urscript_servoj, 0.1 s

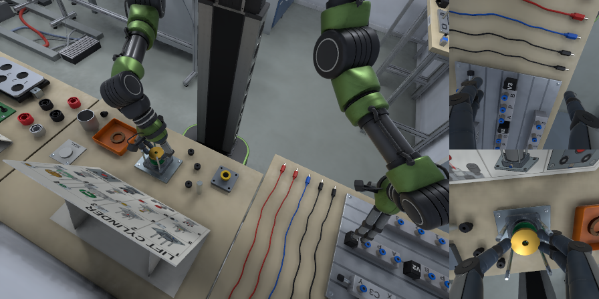R joints -19 4 82 36 -71 108, 472 -21 79, 0 -3 -100, -11 -99 3, 40, tips 0 -28 145, 12 28 146, -12 29 146. L joints 41 32 51 -27 -113 -45, 442 594 139, 0 0 -100, -100 0 0, 126, tips 0 75 145, 12 -74 147, -12 -74 147. Torso joints 845. Base. Camera 807 267 726, -56 -12 -82, -35 93 10
servoj([-0.3403, 0.0765, 1.4280, 0.6304, -1.2426, 1.8918]) # right
rq_move(175) # right
set_thumb([0.000, -0.028, 0.145]) # right
set_index([0.012, 0.028, 0.146]) # right
set_middle([-0.012, 0.029, 0.146]) # right
servoj([0.7126, 0.5666, 0.8899, -0.4743, -1.9782, -0.7854]) # left
rq_move(0) # left
set_thumb([0.000, 0.075, 0.145]) # left
set_index([0.012, -0.074, 0.147]) # left
set_middle([-0.012, -0.074, 0.147]) # left
set_torso([0.845])
set_base([0.000, 0.000, 0.0000])

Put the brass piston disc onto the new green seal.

servoj([-0.3391, 0.0819, 1.3959, 0.6362, -1.2217, 1.8737]) # right
rq_move(204) # right
set_thumb([0.000, -0.018, 0.142]) # right
set_index([0.012, 0.021, 0.144]) # right
set_middle([-0.012, 0.020, 0.144]) # right
set_base([0.000, 0.000, 0.0004])
